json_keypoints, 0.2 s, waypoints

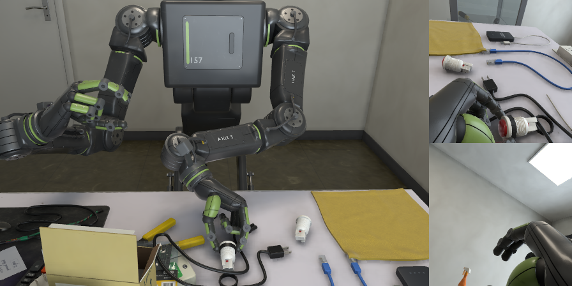R 499 -180 267, 0 98 -22, 20 21 96, 42, tips 15 18 125, 24 75 125, 7 76 126, -10 40 66, -21 39 60. L 577 17 20, 72 -1 -70, 0 -100 2, 15, tips 15 -25 124, 16 -66 125, 7 -44 71, -10 -40 63, -21 -39 57. Camera 1144 -31 499, -91 3 -42, 3 100 1
{"right": {"points": [498.8, -296.8, 292.9, 492.6, -186.4, 237.0, 505.0, -173.1, 296.2], "thumb": [14.7, 18.5, 124.8], "index": [24.0, 75.0, 125.3], "middle": [6.7, 75.7, 125.5], "ring": [-9.9, 40.2, 66.0], "little": [-21.5, 39.1, 59.7]}, "left": {"points": [491.1, 18.7, 104.1, 576.9, -0.5, 20.5, 577.0, 34.4, 19.9], "thumb": [15.2, -25.0, 123.6], "index": [16.1, -65.9, 124.9], "middle": [6.7, -44.0, 71.0], "ring": [-10.0, -40.4, 63.4], "little": [-21.3, -39.2, 56.8]}}

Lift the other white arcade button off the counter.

{"right": {"points": [498.7, -296.8, 293.0, 492.5, -186.4, 237.1, 504.9, -173.1, 296.3], "thumb": [14.6, 18.6, 124.8], "index": [24.0, 75.8, 125.3], "middle": [6.6, 76.2, 125.5], "ring": [-10.0, 40.2, 65.8], "little": [-21.1, 39.1, 59.1]}, "left": {"points": [490.5, 18.7, 104.5, 576.3, 7.0, 20.8, 576.4, 27.0, 20.5], "thumb": [16.7, -41.4, 119.6], "index": [18.0, -49.4, 119.9], "middle": [6.7, -44.0, 67.9], "ring": [-10.0, -40.4, 60.4], "little": [-20.3, -39.1, 55.2]}}
